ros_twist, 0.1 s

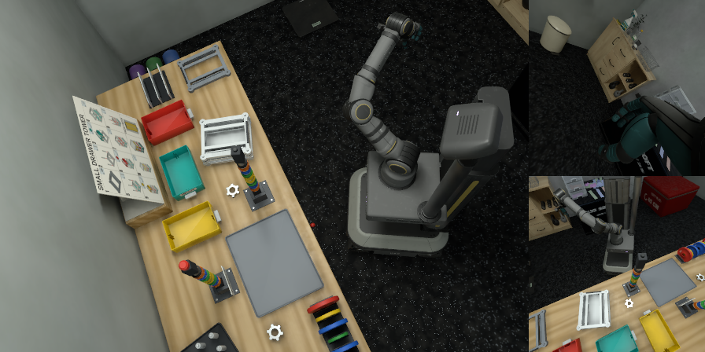R 49 -430 920, -7 6 -100, -62 -78 0, 42, tips 12 12 104, 18 67 105, 3 67 105. Base. Camera 272 672 2268, 19 -35 -92, -98 -11 -16

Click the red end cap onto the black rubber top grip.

twist: {linear: {x: 0.002, y: -0.004, z: -0.091}, angular: {x: 0.00, y: 0.00, z: 0.00}}
gripper: {position: 0.042}
thumb: {thumb_x: 0.000, thumb_y: 0.000, thumb_z: 0.000}
index: {index_x: 0.000, index_y: 0.000, index_z: 0.000}
middle: {middle_x: 0.000, middle_y: 0.000, middle_z: 0.000}
cmd_vel: {linear: {x: 0.000, y: 0.000}, angular: {z: 0.00}}
